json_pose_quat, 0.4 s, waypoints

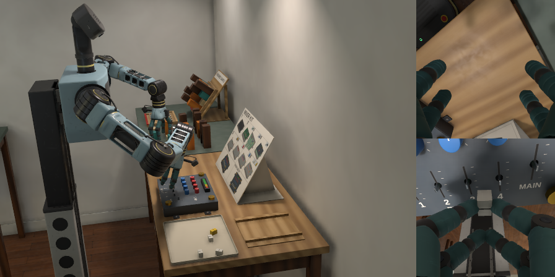R 310 -68 90, -35 4 -94, -13 -99 0, 9, tips 18 -13 130, 19 12 131, -19 5 129, -19 -6 129. L 329 333 156, 0 0 -100, 60 80 0, 80, tips 19 48 131, 19 -48 131, -19 -47 131, -19 47 131. Base. Camera 181 -1826 902, 16 93 -34, 98 -18 -4
{"right": {"position": [0.310, -0.068, 0.090], "rotation": [0.010, -0.982, 0.064, 0.177], "gripper": 0.009, "thumb": [0.018, -0.013, 0.130], "index": [0.019, 0.012, 0.131], "middle": [-0.019, 0.005, 0.129], "ring": [-0.019, -0.006, 0.129]}, "left": {"position": [0.329, 0.333, 0.156], "rotation": [0.001, 0.314, 0.949, -0.001], "gripper": 0.080, "thumb": [0.019, 0.048, 0.131], "index": [0.019, -0.048, 0.131], "middle": [-0.019, -0.047, 0.131], "ring": [-0.019, 0.047, 0.131]}, "base": [0.000, 0.000, 0.000]}

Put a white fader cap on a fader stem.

{"right": {"position": [0.317, 0.023, 0.090], "rotation": [0.000, -0.985, 0.003, 0.174], "gripper": 0.000, "thumb": [0.018, -0.004, 0.126], "index": [0.019, -0.003, 0.123], "middle": [-0.019, -0.005, 0.124], "ring": [-0.019, 0.002, 0.124]}, "left": {"position": [0.329, 0.334, 0.155], "middle": [-0.019, -0.048, 0.131], "ring": [-0.019, 0.048, 0.131]}}
